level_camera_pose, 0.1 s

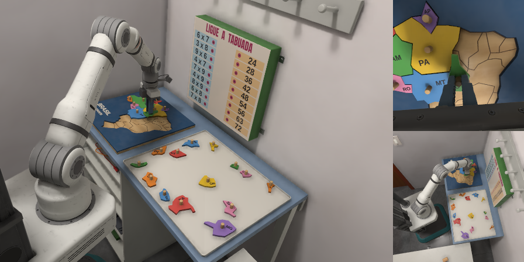R -137 754 1231, 0 100 0, 54 0 -84, 10. Camera 1580, 6 57 82, 99 -10 0
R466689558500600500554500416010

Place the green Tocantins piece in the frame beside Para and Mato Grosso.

R466689558500600500554500416000
